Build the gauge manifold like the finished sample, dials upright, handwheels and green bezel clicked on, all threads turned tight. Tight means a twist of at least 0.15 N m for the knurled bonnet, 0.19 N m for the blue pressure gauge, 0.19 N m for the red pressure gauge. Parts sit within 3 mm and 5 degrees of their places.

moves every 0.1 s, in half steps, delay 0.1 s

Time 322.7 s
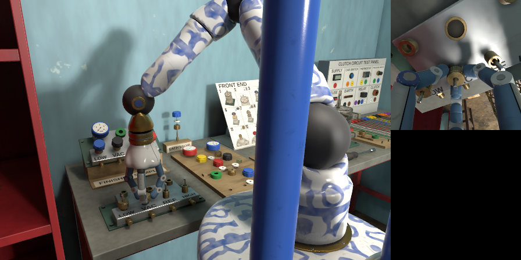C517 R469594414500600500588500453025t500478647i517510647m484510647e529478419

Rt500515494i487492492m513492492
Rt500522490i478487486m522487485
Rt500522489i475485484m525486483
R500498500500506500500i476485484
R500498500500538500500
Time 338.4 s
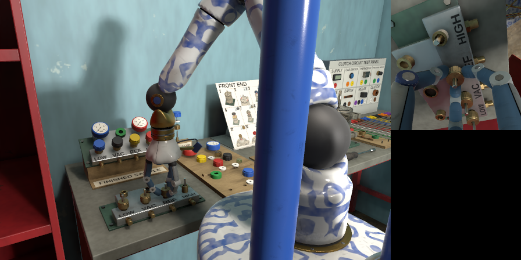C517 R481594422500600500456500410020t500481646i516509646m485508646e532469408

R502502501499620498500
R502502501499620498500
R504504501500622500500
R504502499500622500500
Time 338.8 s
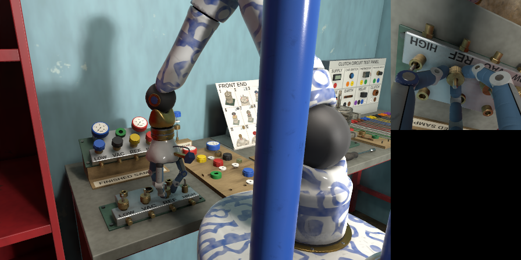C517 R481594422500600500403500478020t500481645i516509646m485508646e527467402

R504502499500620500500
R504502499501618498500
R504502499501620498500
R504502499500620500500
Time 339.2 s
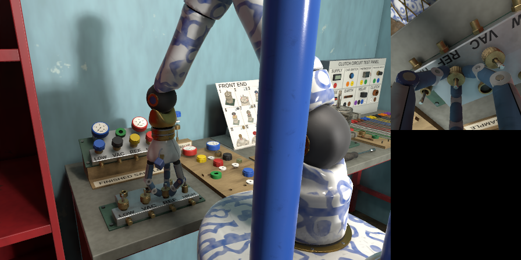C517 R481594422500600500421500562020t500482645i516510646m485509646e522466397

R504502499500620500500
R504502499500620500500
R504502499500620500500
R504502499501622498500t500513494m515488491
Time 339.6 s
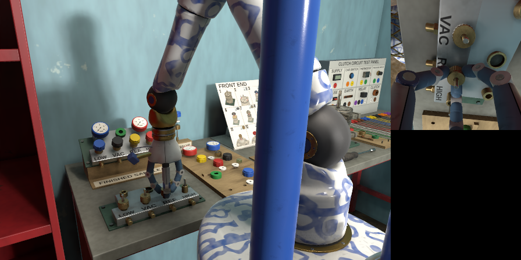C517 R481594422499600500498500600020t500481645i517509646m486509646e518466392

R504502499501622498500
R504502499502620501500
R504502499502620501500
R502502501501620498500
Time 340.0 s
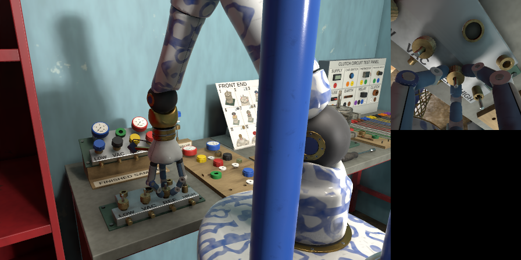C517 R482594421499600500577500564020t500480646i517508646m486508646e514466387

R502502501501620498500
R502502501502618501500
R502502501502612501500
R502500501500596500500
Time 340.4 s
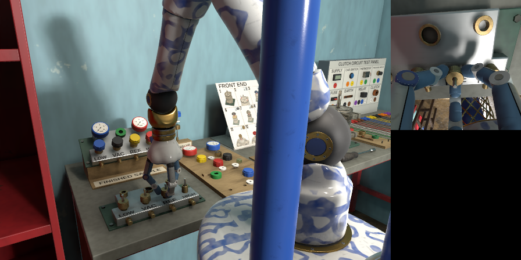C517 R481594421499600500598501481020t500480646i516508646m485507646e510467381

R504500501501558498500
R504502501501522498500
hold
hold
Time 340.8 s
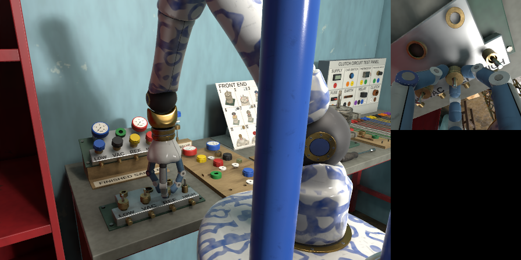C517 R481594421500600500585500448020t500480646i515508646m485507646e507468378

Rt500508497i491496496m509495496
Rt500499500i500499500m501500500
Ri501500500m499500500
Rt500499500i502501500m499501500
Rt500499500m499501500
Rt500498500i503502500m499501500
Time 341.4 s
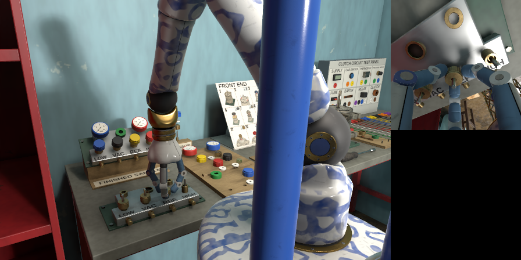C517 R482594421500600500585500448025t500477646i517508646m482508647e507468378

Rm499501499
Rt500499499
hold
Rt500501500i501501500m498502500
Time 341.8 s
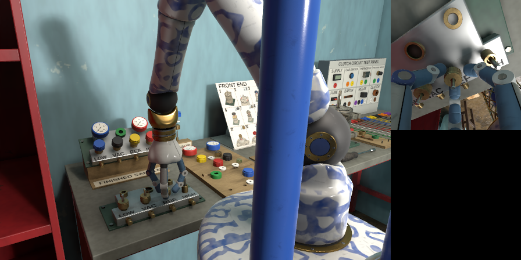C517 R482594421500600500585500448029t500475646i519510646m481509646e507468378

R499498502500478500500m498503500
R499498502500442500500i501502501
R499498502500412500500
R500498500498396499500
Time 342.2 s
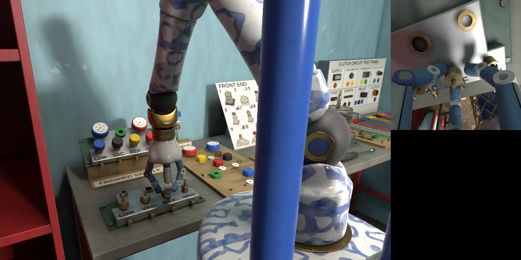C517 R482594422500600500597500475031t500476646i520512646m479511646e508468379

R500500500498388499500
R500500500498386499500
R500500500498386501500
R500500500498386501500
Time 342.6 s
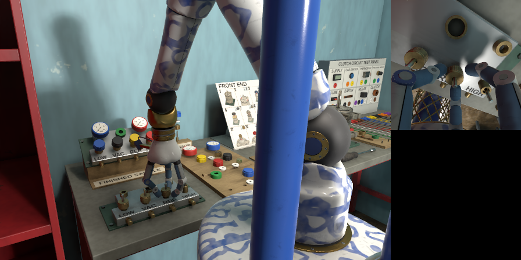C517 R482594422500600500584500555032t500476646i521512647m479512646e512467384

R500500500500386500500
R498498499500388500500t500499500
R500498500498386499500i501500500
R500500500498384499500
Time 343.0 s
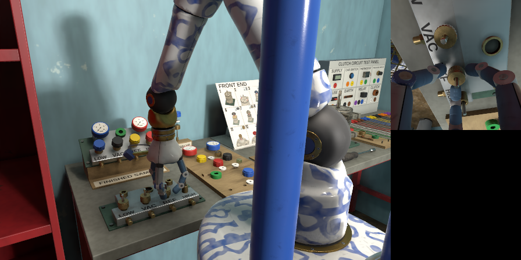C517 R481594422500600500513500599032t500476646i521512647m479512646e516466389

R500500500498386501500
R500500500498388501500
R500500500498386499500
R501500498500386500500
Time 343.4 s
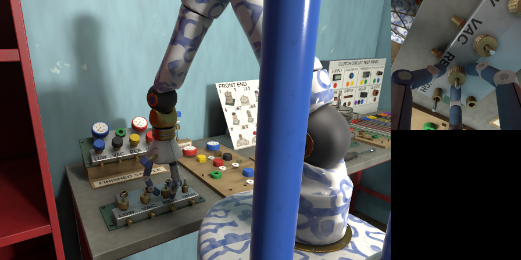C517 R482594422500600500434500575033t500475646i521512647m479512646e520466394

R501500498500386500500
R500500500500386500500
R499500502498388499500
R500500500498388499500
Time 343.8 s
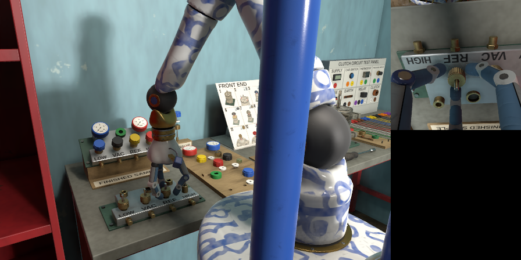C517 R482594422500600500400500498033t500475646i521512647m479512646e524467399

R500500500499386502500
R500500500499388502500
R500500500500388500500
R500500500500386500500
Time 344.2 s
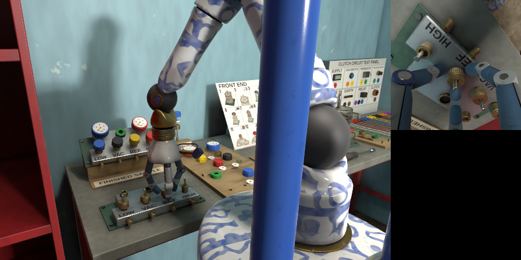C517 R482594422500600500435500424033t500475646i521512647m479512646e529468404

R499498498500386500500
R500498500500386500500
R500500500499386502500
R500500500499386502500
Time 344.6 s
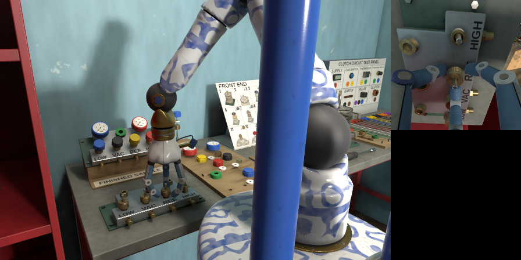C517 R481594422500600500516500401033t500475646i521512647m479512646e534470410

R500500500500388500500
R500500500500388500500
R500500500500390500500
R500500500500398500500
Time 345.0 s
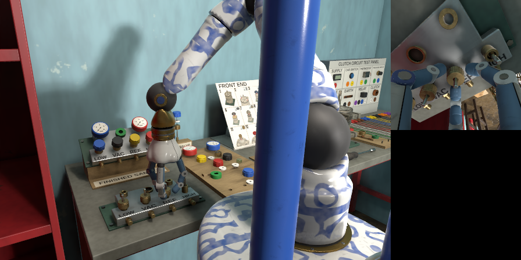C517 R481594422500600500585500447033t500475646i521512647m479512646e539475418

R500500500499426502500
R500500500499466502500
hold
hold
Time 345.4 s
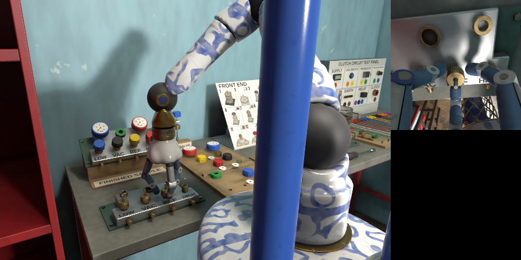C517 R482594422500600500599500488033t500475646i521512647m479512646e543478423

hold
Rt500504500i495497499m504498500
hold
Rt500504501i495497500
Rt500504500i496498500m504498500
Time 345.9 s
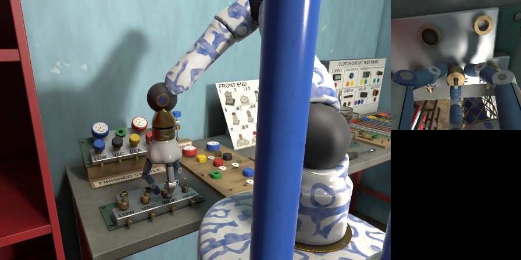C517 R482594422500600500599500488027t500478646i518511646m481510646e543478422

Rt500505500i501501500
Rt500501499i499499499m500501500
Rt500508496i488493494m509495495
Rt500515493i480488489m517490490
R501500498500522500500t500516493i480488489m518489490
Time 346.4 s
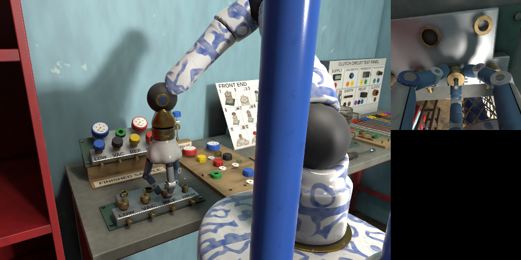C517 R482594422500600500599500488022t500481646i516509646m484509646e543478422

R501500498500560500500t500515493i481489489
R500500500501592498500
R500498500501608498500t500517491i478489487m519489488
R502500501500616500500t500519490i476487485m521487486
